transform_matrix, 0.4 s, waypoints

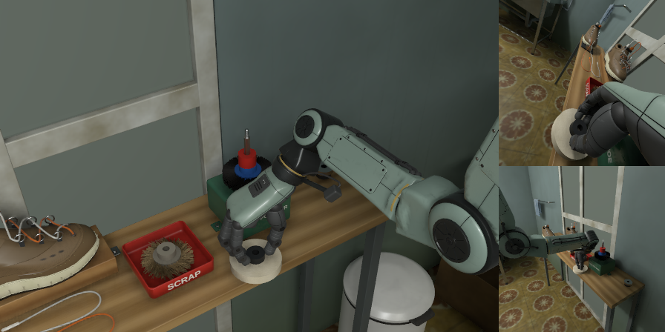R 514 86 38, 0 0 -100, 32 95 0, 31, tips 20 30 149, 31 79 150, 8 81 150, -13 48 79. Camera -111 525 827, 65 -45 -61, -58 -82 -2
matrix: -0.947 0.320 -0.004 0.514 0.320 0.947 0.002 0.086 0.004 0.000 -1.000 0.038; gripper: 0.031; thumb: 0.020 0.030 0.149; index: 0.031 0.079 0.150; middle: 0.008 0.081 0.150; ring: -0.013 0.048 0.079

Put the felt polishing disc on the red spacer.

matrix: -0.947 0.320 -0.004 0.513 0.320 0.947 0.001 0.086 0.004 0.000 -1.000 0.038; gripper: 0.014; thumb: 0.020 0.041 0.147; index: 0.030 0.073 0.149; middle: 0.008 0.077 0.149; ring: -0.013 0.048 0.076
